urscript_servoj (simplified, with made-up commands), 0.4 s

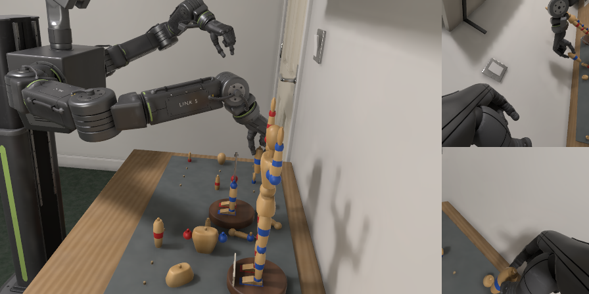R joints 91 38 -79 67 86 -63 16, 681 -195 181, -4 17 -98, 96 27 0, 9, tips 13 23 105, 13 52 106, 5 37 53, -8 35 47, -19 35 43. L joints 116 56 -82 109 83 -63 17, 542 167 371, 42 1 -91, -72 61 -33, 17, tips 13 -19 104, 12 -60 105, 6 -37 62, -8 -33 55, -18 -33 50. Torso joints 587. Base. Camera 672 -1070 538, -10 92 -38, 99 13 6
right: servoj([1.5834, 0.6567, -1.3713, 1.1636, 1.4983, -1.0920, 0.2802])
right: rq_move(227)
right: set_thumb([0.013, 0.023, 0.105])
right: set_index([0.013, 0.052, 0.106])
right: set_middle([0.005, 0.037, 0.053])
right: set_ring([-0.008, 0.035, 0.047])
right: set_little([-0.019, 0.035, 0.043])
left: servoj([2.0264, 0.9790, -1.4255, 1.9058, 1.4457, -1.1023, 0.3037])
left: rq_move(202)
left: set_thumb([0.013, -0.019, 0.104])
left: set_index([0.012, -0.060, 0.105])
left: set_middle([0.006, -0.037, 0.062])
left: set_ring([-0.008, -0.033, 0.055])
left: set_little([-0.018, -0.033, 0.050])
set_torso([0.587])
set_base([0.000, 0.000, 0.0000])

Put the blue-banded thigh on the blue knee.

right: servoj([1.5730, 0.8994, -1.3236, 1.3617, 1.5500, -1.1463, 0.2321])
right: rq_move(255)
right: set_thumb([0.014, 0.036, 0.102])
right: set_index([0.015, 0.041, 0.102])
right: set_ring([-0.008, 0.035, 0.048])
right: set_little([-0.018, 0.035, 0.042])
left: servoj([2.0274, 0.9781, -1.4250, 1.9031, 1.4475, -1.1038, 0.3018])
left: rq_move(201)
left: set_thumb([0.013, -0.020, 0.104])
left: set_little([-0.018, -0.033, 0.049])
set_base([0.000, 0.000, 0.0002])
